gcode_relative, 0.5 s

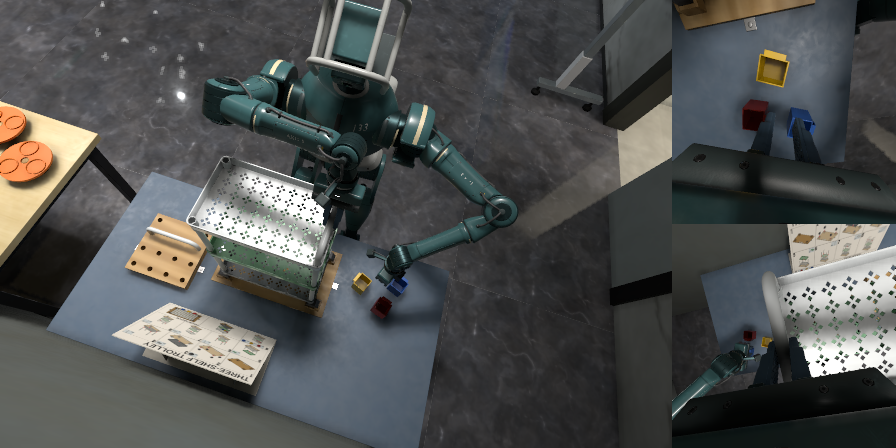R 409 71 1191, 34 1 -94, -1 -100 -1, 16. L 360 295 791, 0 0 -100, -92 38 0, 26. Base. Camera 763 111 1949, -42 -3 -91, -30 95 10

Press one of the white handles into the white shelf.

T1 G91 G1 X-1.3 Y0.0 Z0.2 A-0.1 B0.2 C0.2 S41.5
